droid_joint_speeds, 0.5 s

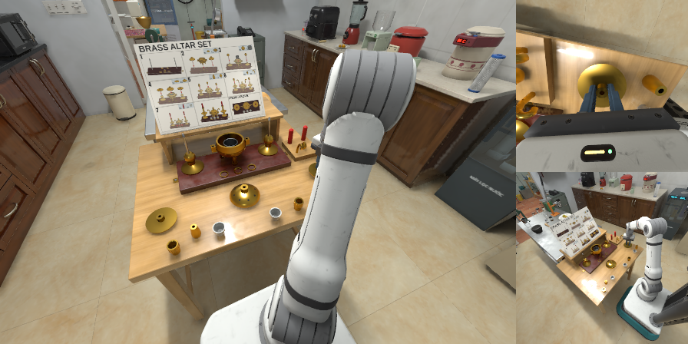R joints 42 21 104 0 55 34, 436 -335 34, 0 1 -100, -97 -24 0, 21. Torso joints 273. Base. Head -23 43. Camera 0 117 550, 67 -29 -68, -39 -92 0

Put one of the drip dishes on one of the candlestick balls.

[-0.12, -0.16, -0.37, -0.01, 0.52, -0.59, 1.00, 0.000, 0.000, 0.000, 0.000, 0.00, 0.00]
